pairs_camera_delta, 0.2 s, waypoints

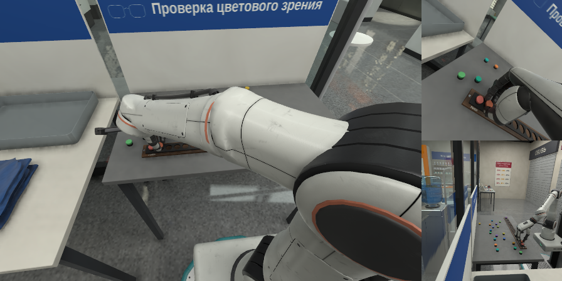R -197 10 698, 0 65 76, -11 -76 64, 15, tips 22 47 176, 34 82 178, 9 84 177, -15 61 79, -31 59 72. Base. Camera 564, 0 -68 -73

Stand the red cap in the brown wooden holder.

position x=+0 y=+4 z=+5 rotation rx=+0.0 ry=-0.1 rz=+0.0 grip=-15 thumb thumb_x=+1 thumb_y=+8 thumb_z=-3 index index_x=-1 index_y=-5 index_z=-2 middle middle_x=+0 middle_y=-5 middle_z=-2 ring ring_x=+0 ring_y=+1 ring_z=+0 little little_x=+1 little_y=+0 little_z=+0 | base forward=+0 left=+0 turn_left=+0.0
